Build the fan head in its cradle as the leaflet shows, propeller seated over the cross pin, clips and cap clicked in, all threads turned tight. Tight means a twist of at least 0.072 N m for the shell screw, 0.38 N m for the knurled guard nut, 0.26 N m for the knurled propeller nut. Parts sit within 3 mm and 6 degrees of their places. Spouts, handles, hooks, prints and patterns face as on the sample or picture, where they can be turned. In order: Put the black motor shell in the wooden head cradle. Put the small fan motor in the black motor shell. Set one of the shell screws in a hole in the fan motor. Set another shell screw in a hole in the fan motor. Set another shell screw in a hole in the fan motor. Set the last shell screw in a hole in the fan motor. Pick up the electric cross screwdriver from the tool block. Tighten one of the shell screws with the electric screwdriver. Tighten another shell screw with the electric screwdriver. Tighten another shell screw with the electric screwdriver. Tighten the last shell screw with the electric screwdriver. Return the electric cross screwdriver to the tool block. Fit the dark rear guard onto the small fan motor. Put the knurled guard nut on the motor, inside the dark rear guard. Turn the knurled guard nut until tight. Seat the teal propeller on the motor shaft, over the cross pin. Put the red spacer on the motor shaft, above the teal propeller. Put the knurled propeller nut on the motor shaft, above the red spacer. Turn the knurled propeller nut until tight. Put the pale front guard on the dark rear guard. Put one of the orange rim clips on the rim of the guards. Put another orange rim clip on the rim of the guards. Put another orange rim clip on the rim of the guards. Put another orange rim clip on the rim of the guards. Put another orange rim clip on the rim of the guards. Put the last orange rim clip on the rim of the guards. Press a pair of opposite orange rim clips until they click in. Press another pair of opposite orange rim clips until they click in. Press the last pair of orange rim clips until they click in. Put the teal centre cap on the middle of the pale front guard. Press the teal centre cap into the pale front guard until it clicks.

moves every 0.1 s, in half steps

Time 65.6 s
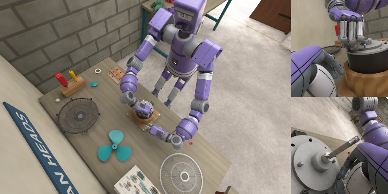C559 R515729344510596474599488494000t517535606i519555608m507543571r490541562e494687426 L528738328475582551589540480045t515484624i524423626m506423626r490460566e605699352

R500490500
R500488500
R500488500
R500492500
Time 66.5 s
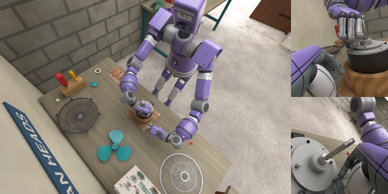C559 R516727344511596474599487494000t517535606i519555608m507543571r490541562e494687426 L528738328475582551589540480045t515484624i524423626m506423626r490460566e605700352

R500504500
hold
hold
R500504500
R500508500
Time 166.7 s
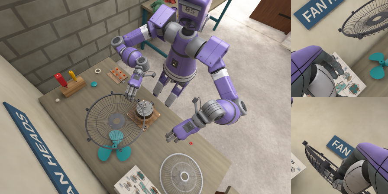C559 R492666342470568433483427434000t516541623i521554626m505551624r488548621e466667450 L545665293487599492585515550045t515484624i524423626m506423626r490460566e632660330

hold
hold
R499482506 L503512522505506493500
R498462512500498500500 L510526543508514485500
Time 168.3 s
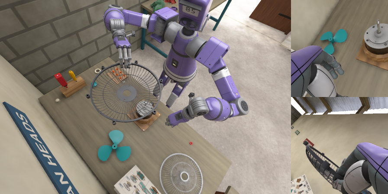C559 R487623363512568428523427435000t516541623i521553626m505551624r488548621e459631482 L557689320525597506595474519045t515484624i524423626m506423626r490460566e636662332

R492554552500464500500e504572530
R494586539500460500500e506584515
R496594529498460500500e508580501
R497600521500458500500e508574489
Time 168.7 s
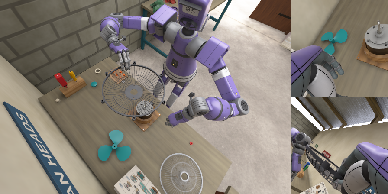C559 R486636372529568433539427444000t516541623i521553626m505551624r488548621e461646486 L557689320525597506595475519045t515484624i524423626m506423626r490460566e636662332

R498606514502460498500e507568477
R499602510500460500500e505562467
R499604506500460500500
R499602504500460500500e512564446
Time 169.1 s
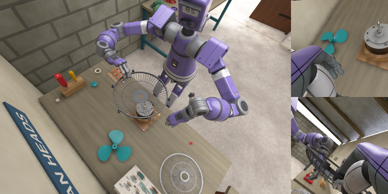C559 R486660375549568445554427459000t516541623i521553626m505551624r488548621e462659479 L557689320525597506595474519045t515484624i524423626m506423626r490460566e636662332

R498600502500462500500 L500498500
R498602502500462500500
R498606500500462500500t499533482i497470482m500491496
R498600498500462502500
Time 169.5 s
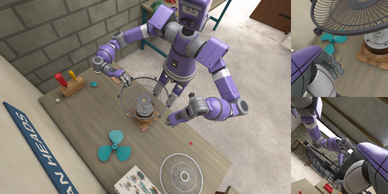C559 R486678376561567458562427473000t516541623i521553626m505551624r488548621e465669467 L557689320525597506595474519045t515484624i524423626m506423626r490460566e636662332

R497602496502462502500
R500596498502470502500e517518425
R500592498500480500500e518516443
R500582500500490502500
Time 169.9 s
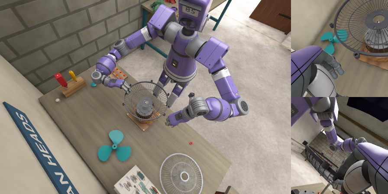C559 R486698376568567472567427486000t516541623i521553626m506551624r488548621e469674452 L557689320525597506595474519045t515484624i524423626m506423626r490460566e636662332

R500570500
R500550500m499491494
R500534500500500500500
R500518500
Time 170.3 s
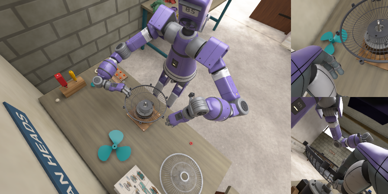C559 R486710376568568473567427487000t516541623i521553626m504551624r488548621e472677448 L557689320525597506595475519045t515484624i524423626m506423626r490460566e636662332

Rm500492496
hold
hold
hold
R498502500
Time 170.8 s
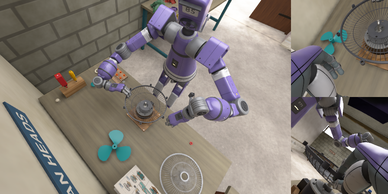C559 R486710376568568473567427487000t516541623i521553626m503551624r488548621e472678447 L557689320525597506595474519045t515484624i524423626m506423626r490460566e636662332

R498514500502502498500
R498526500502504498500
R498532500
R498528500
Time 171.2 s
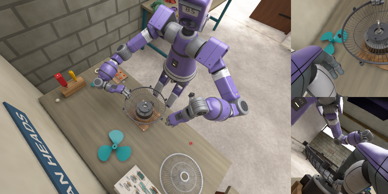C559 R485715376568568472567427485000t516541623i521553626m503551624r488548621e474679446 L557689320525597506595474519045t515484624i524423626m506423626r490460566e636662332

R500524500
R500520500
R500518500
R500514500500500500500
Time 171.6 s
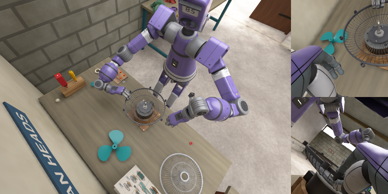C559 R485719376568568472567427485000t516541623i521553626m503551624r488548621e475680443 L557689320525597506595474519045t515484624i524423626m506423626r490460566e636662332

R500510500
hold
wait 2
Rt499518493i498484493m501496498r500497498
Rt500501500i500499500m500499500r500499500
